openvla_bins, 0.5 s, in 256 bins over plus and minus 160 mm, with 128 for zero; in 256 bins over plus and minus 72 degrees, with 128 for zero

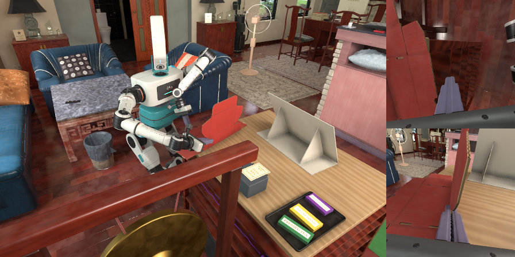R 94 67 1348, 67 -1 74, 67 42 -61, 2. L -17 18 1569, 33 93 17, -60 7 80, 0. Base. Camera 1680, 0 -85 -53

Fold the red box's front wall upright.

128 128 128 128 128 128 0 138 114 105 128 129 128 0 128 128 128
